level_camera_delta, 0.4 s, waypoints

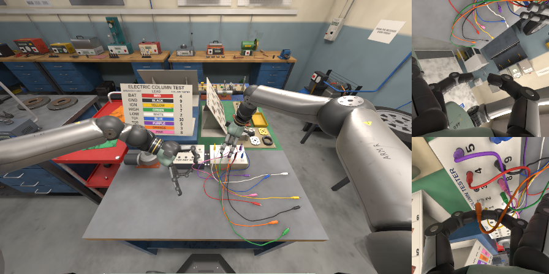R 124 558 531, -27 96 2, -26 -5 -96, 6, tips 0 -15 129, 23 102 130, 0 9 131, -23 103 128. L -41 445 292, 83 53 -18, 48 -51 71, 22, tips 0 21 129, 23 -103 129, 0 -19 130, -23 -102 130. Base. Head 0 44. Camera 688, 0 70 72, 100 0 0

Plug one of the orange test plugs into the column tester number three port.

R501527500500500500494t500517488i500501499m500472477r500501500 L501500499500500500499t500501500i500500500m500500500r500500500 B500500500 E499500
